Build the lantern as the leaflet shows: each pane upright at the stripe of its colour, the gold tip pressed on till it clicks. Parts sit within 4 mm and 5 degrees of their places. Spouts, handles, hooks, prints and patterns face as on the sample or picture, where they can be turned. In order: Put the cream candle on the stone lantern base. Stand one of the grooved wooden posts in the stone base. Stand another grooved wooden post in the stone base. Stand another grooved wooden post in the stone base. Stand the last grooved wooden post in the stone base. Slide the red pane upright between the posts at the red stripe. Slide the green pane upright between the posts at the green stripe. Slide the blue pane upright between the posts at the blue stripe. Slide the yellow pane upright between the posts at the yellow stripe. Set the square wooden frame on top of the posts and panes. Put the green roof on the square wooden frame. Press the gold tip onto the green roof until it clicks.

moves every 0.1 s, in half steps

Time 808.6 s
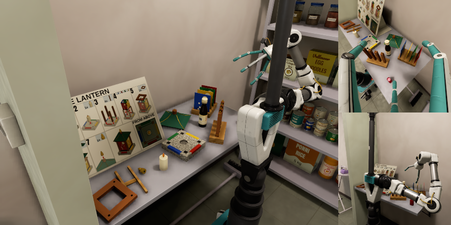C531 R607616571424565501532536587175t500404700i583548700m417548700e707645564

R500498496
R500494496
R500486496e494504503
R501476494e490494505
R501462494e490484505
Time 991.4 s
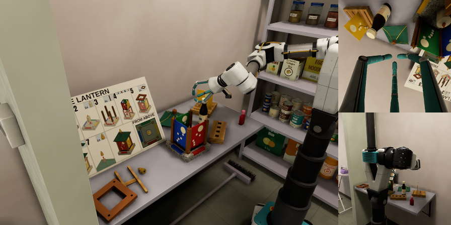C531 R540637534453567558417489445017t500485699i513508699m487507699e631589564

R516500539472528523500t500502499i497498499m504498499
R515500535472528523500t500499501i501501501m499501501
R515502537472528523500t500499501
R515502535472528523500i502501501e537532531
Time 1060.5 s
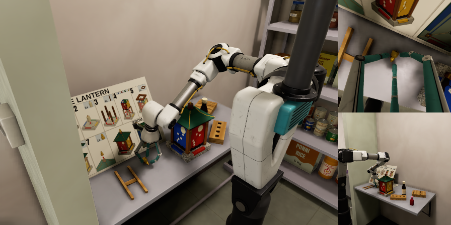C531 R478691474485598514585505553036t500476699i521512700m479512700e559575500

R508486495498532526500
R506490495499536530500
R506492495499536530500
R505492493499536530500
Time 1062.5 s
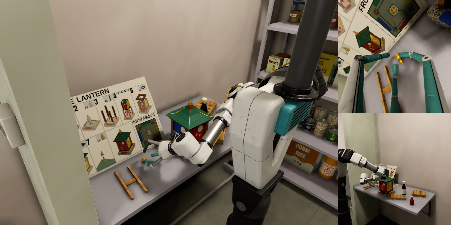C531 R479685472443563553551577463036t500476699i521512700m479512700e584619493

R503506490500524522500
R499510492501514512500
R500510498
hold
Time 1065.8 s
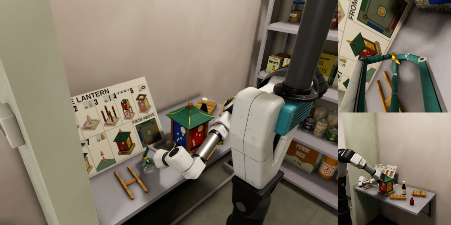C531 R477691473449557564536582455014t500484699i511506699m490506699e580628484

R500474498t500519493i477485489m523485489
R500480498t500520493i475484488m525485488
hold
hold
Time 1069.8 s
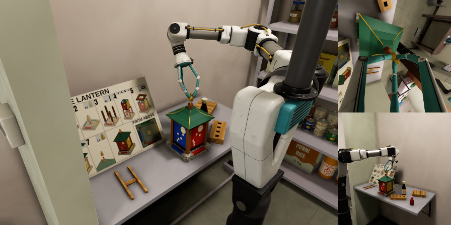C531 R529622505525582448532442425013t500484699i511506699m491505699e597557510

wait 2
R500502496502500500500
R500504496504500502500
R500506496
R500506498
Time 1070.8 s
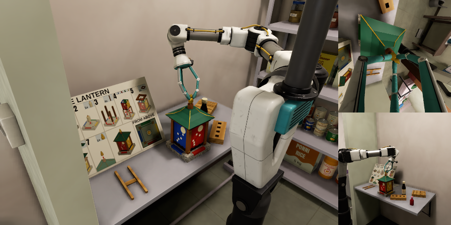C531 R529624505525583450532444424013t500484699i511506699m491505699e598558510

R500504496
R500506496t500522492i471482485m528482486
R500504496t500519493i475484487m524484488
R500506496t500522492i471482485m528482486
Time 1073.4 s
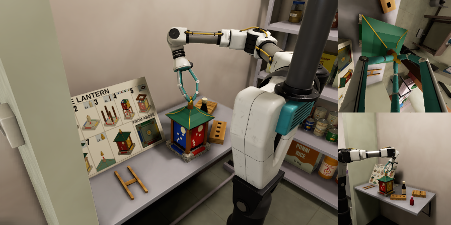C531 R529627505524583449532444424012t500490696i511509699m492509698e597560510

R502526496
hold
hold
R504512496
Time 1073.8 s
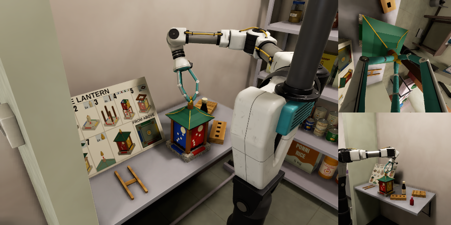C531 R528627505524583449532444424012t500491696i511510699m492511698e596561510

R504502496
R504500496
R502500496t500516494i472482487m526481487
Rt500506498i490494497m509494497
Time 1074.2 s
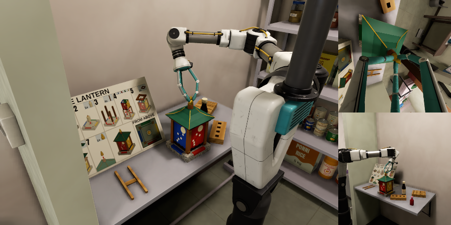C531 R529627505525583449532444424012t500490696i512509699m491509699e597561510

Rt500500499i500501500m500501500
Rt500499500i501501500m499501500
Rt500498500i501501500m499501500
Rt500498500i501501500m498501500
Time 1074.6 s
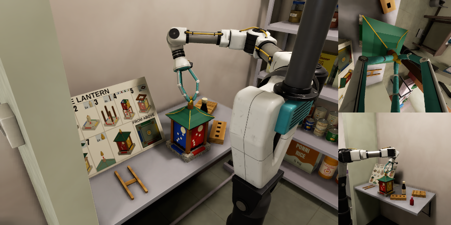C531 R529627506525583449532444424017t500488696i513511699m490512699e597560510

Rt500493501i505502500m493503500
Rt500489502i508502500m489503500
Rt500491502i507501500m491501500
Rt500495502i503500500m496499500
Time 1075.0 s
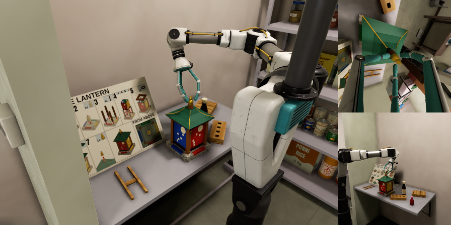C531 R529628505525583450532444424036t500477699i521513699m479514699e597561510

hold
Rt500499501i500499500
Rm500499500
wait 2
R500478498e496488500
R498454500e498466496
R500426498e499446494
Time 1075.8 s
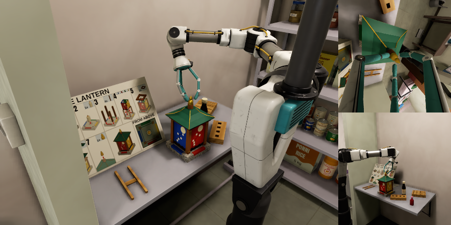C531 R529625506525583450532444424036t500476699i521512699m479512699e597558510

R507412491e507444493
R518406476
R529410463
R529428461
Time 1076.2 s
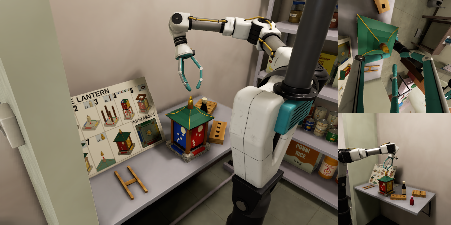C531 R531610503524583450532444423036t500476699i521512699m479512699e600549509

R523448468
R514470479
R505486489
hold
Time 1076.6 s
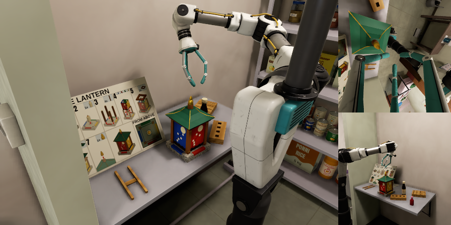C531 R534603499525583450532444423036t500476699i521512699m479512699e604547509

hold
R512486481506500503500t500497500i502502500m498501500
R527470465517500508500t500491500i507504500m493504500
R543454446527500514500t500486500i512507500m488507500e587472486
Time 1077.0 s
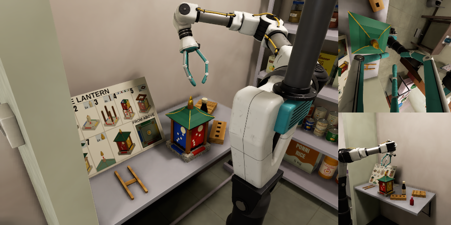C531 R535602498523585453533447422043t500472700i524514699m476514699e608546508

R552446437534500517500t500484500i514508500m486508500
R547452441530500515500t500487500i512507500m488507500
R534462455521500510500t500493500i507504500
R518478474511500505500
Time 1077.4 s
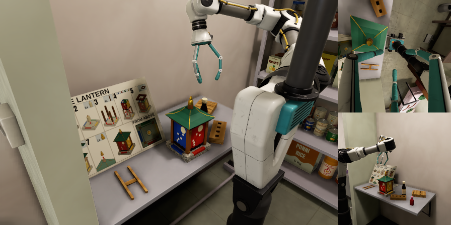C531 R543594489515594469537465414079t500454700i539523699m461523699e622542505

R505488488
hold
hold
hold
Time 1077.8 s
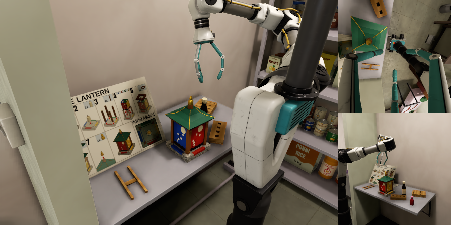C531 R544593488514594470537467413080t500454700i540523699m460523699e623541505

hold
hold
hold
hold
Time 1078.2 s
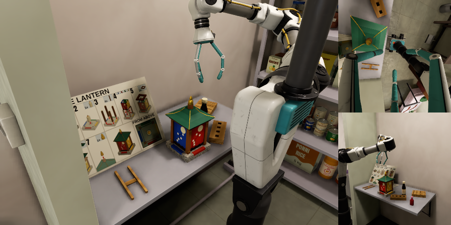C531 R544593488514594470537467413080t500454700i540523699m460523699e623541505

hold
hold
hold
hold
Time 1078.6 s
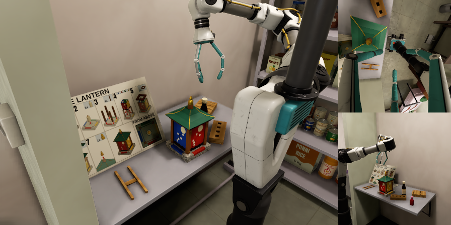C531 R544593488514594470537467413080t500454700i540523699m460523699e623541505

done
